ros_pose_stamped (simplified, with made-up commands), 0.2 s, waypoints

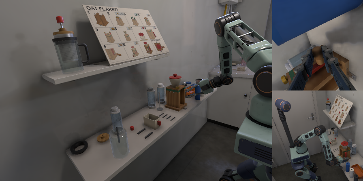R 510 -282 66, 84 27 -48, -50 0 -87, 23. Base. Camera 27 636 480, 71 -62 -33, -68 -73 -11
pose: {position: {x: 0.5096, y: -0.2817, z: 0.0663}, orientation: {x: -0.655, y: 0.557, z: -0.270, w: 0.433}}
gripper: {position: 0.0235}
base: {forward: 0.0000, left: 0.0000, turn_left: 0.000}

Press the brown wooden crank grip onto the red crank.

pose: {position: {x: 0.5093, y: -0.2767, z: 0.0663}, orientation: {x: -0.656, y: 0.556, z: -0.269, w: 0.434}}
gripper: {position: 0.0004}
base: {forward: 0.0000, left: 0.0001, turn_left: 0.000}
